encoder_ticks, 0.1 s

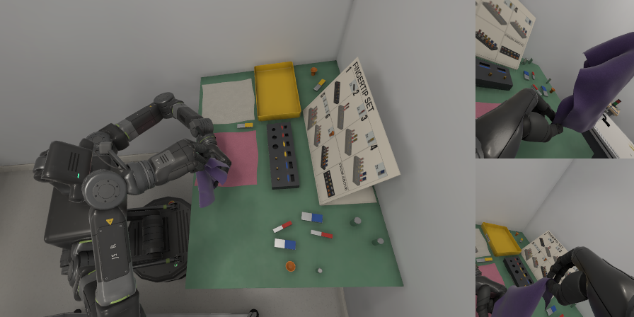R joints 145 35 -72 96 85 -79 45, 526 -65 346, 38 17 -91, 83 37 41, 0, tips 16 42 122, 23 56 124, 6 55 124, -10 42 56, -22 42 51. L joints 88 40 -63 105 114 -32 50, 514 -38 123, -42 -88 -20, -90 43 0, 0, tips 15 -38 126, 16 -53 126, 6 -45 63, -10 -43 56, -22 -42 51. Torso joints 115. Base. Camera 641 -347 846, -4 46 -89, 97 -20 -14
3695,2442,1224,3138,3013,1146,2563,0,16,42,122,23,56,124,6,55,124,-10,42,56,-22,42,51,3046,2508,1335,3247,3348,1679,2614,0,15,-38,126,16,-53,126,6,-45,63,-10,-43,56,-22,-42,51,115,0,0,2048

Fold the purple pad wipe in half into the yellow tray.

3695,2450,1224,3144,3012,1142,2565,0,16,52,118,23,51,122,6,51,122,-10,42,56,-21,42,51,3059,2519,1333,3252,3344,1674,2630,0,17,-56,120,19,-37,120,6,-45,62,-10,-43,56,-22,-42,51,115,0,0,2048
